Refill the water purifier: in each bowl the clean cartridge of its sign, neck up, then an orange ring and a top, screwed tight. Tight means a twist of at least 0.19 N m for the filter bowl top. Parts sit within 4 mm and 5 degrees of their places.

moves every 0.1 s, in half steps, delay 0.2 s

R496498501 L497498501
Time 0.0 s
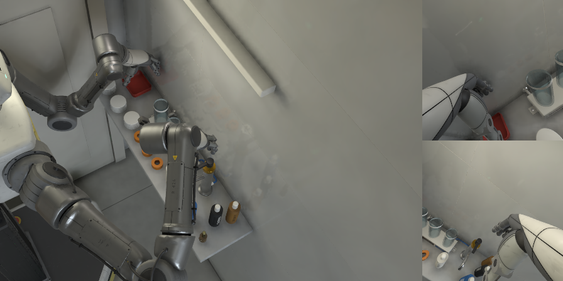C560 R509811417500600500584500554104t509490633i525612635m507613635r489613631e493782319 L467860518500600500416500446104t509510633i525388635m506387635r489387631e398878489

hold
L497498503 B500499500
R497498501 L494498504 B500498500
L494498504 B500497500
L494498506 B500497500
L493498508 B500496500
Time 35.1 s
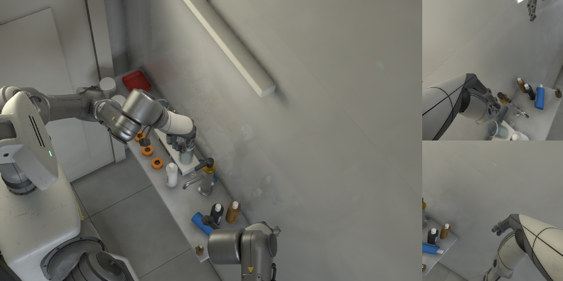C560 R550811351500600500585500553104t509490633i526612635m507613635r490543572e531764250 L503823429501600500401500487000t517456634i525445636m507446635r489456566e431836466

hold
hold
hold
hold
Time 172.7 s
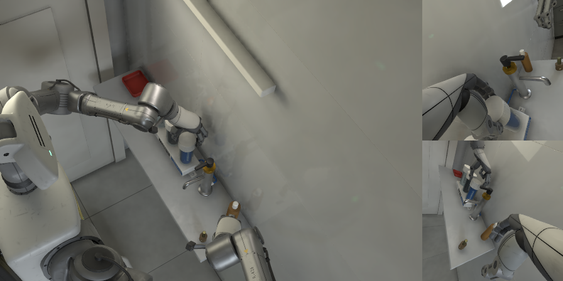C560 R536854370499600500530500595060t512513634i526588635m507589635r489543571e547757275 L509858455500600500400500506051t513484634i526416635m507416635r489453560e403836476

L498498499500552500500t502473495
L498498499500560500500t502473495
L498498499498546499500t502473495
L498498499498524499500t502473494
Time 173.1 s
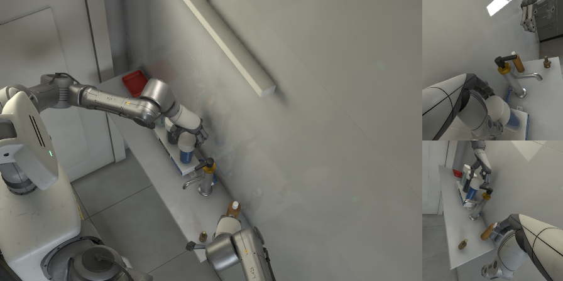C560 R536854370499600500530500595060t512513634i526588635m507589635r489543571e547757275 L509858455500600500405500531051t513483634i525416635m506416635r489453560e403829484

Lt502473494m500512497
Lt502473494
Lt502473495
L498498499500502500500t501486498i500507499m500506498
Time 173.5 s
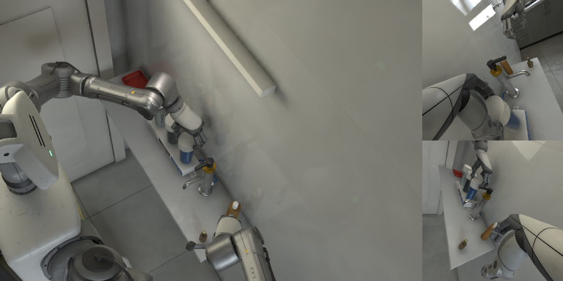C560 R536854370499600500530500595060t512513634i526588635m507589635r489543571e547757274 L509858455500600500411500545051t513483634i525416635m506416635r489453560e403826486

L498498499500504500500t500501500i500501500m500501500
Li500499500m500499500
hold
Lt500499500i500499500m500499500
Lt500501500i500499500m500499500
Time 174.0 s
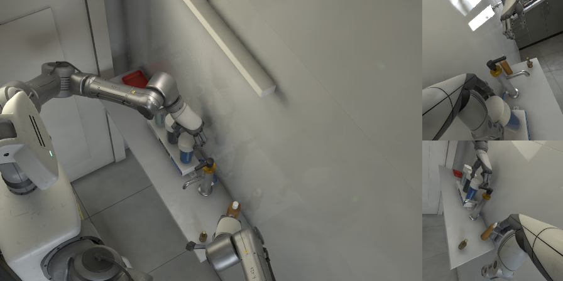C560 R536854370499600500530500595060t512513634i526588635m507589635r489543571e547757274 L509858455500600500411500546056t513486634i525414635m506414635r489453560e404826486

L496500499500482500500t499504500i500495500m500495500
L498500499500450500500t499507500i500493500m501493500r500502505
L497498497500424500500t499505500r500503507
L497498497501414498500t500502500i501498500r500503507
L499498497503414499500r500501505
